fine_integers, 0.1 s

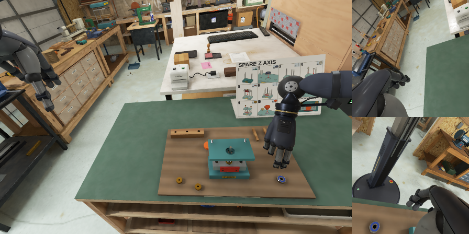R 357 -302 154, -4 -4 -100, -57 82 -1, 56, tips 15 11 125, 24 82 126, 6 83 125, -10 40 65, -21 39 59. L 583 221 497, 0 0 -100, -100 0 0, 96, tips 15 12 123, 21 -106 124, 4 -106 125, -13 -107 122, -28 -104 102. Base. Camera 188 97 646, 72 -26 -64, -44 -89 -13
35722,-30186,15412,9198,-29563,387,5642,1525,1114,12490,2375,8241,12562,598,8272,12538,-1020,4039,6522,-2135,3930,5935,58303,22125,49737,22207,-22208,10,9600,1509,1200,12309,2107,-10565,12424,401,-10619,12530,-1251,-10691,12154,-2811,-10438,10222,0,0,0

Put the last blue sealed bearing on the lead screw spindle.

34172,-31799,10750,7668,-30236,119,5090,1523,1249,12482,2348,8146,12562,598,8103,12486,-972,4042,6605,-2144,3931,5964,58363,22144,49697,22213,-22209,3,9600,1509,1200,12309,2107,-10565,12424,401,-10619,12530,-1252,-10691,12154,-2811,-10438,10222,8,-7,3
